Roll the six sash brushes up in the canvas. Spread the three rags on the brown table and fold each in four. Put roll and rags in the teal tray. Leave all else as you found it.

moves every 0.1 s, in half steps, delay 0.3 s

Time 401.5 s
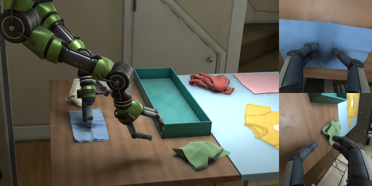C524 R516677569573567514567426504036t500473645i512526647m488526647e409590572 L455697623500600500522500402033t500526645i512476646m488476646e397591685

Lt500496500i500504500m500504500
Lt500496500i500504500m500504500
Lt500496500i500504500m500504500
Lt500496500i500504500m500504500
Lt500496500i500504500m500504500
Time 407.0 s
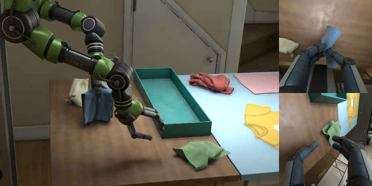C524 R516677569573567514567426504036t500473645i512526647m488526647e409590572 L464666632503600500521499402000t500509645i512494647m488495646e385589689

L536484535
L537486537501500497500
L537488537501502497500
L537492537501502497500
L537494537
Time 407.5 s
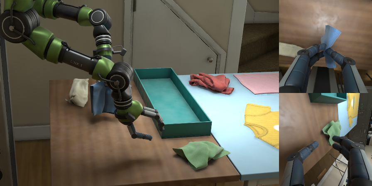C524 R516677569573567514567426504036t500473645i512526647m488526647e409590572 L472661640506600501520500402000t500509645i512494647m488495646e386589685

L537496537503500496500
L531496531
L522498522501500497500
L512498514
hold
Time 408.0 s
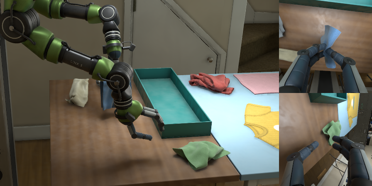C524 R516677569573567514567426504036t500473645i512526647m488526647e409590572 L481660648508600501519500402000t500509645i512494647m488495646e390590681

hold
hold
hold
hold
hold
